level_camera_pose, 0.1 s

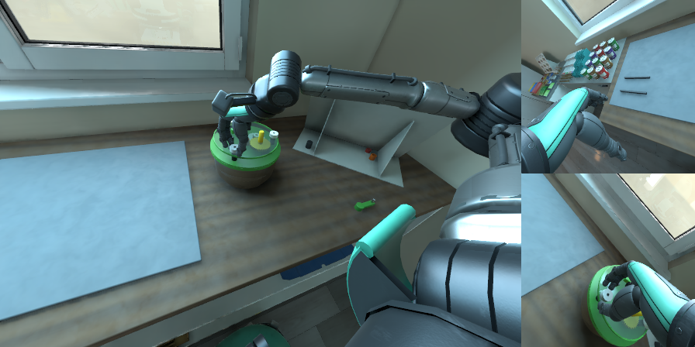R -35 289 382, -2 100 1, -65 -2 76, 31, tips 15 24 124, 24 69 125, 6 70 126, -10 40 66, -21 39 59. L -524 236 -79, 0 100 0, 90 0 -43, 96, tips 15 12 123, 21 -106 124, 4 -106 125, -13 -107 122, -28 -104 102. Base. Head -35 35. Camera 448, 8 70 71, 99 -12 0
R491572345498600501435498576031t500500500i500500500m500500500r500500500l500500500 L369559230500600500590500457096t500500500i500500500m500500500r500500500l500500500 B500500500 E500500

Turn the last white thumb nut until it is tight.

R491572346497600500410497543031t500499500l500500499
